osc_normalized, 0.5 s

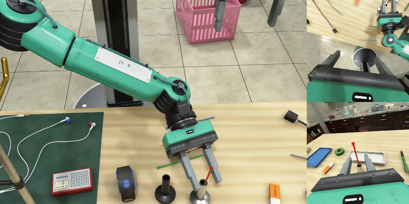R 767 140 97, 92 20 -35, 22 -98 1, 40. L 530 264 323, 0 0 -100, 0 -100 0, 110. Camera 1091 -23 711, -68 10 -73, 15 99 0

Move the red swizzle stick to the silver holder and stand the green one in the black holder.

[-0.303, -0.070, 0.123, 0.012, 0.000, 0.000, 0.27, 0.012, -0.011, -0.027, -0.004, 0.004, -0.042, -0.27]
